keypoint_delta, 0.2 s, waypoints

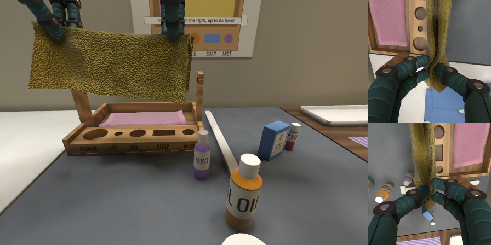R -18 -18 306, -1 99 11, -4 -11 99, 1, tips 0 -9 145, 12 10 146, -12 9 147. L -193 -18 298, -1 99 11, 6 11 -99, 5, tips 0 14 146, 12 -8 147, -12 -7 147. Base. Head -9 26. Camera 998, 0 43 90, 100 0 0

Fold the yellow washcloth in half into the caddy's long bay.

R499510528500499514500499504t500511494i500491496m500490496 L498514528502500513502500504t500485494i500511495m500511495 B500500500 E501500
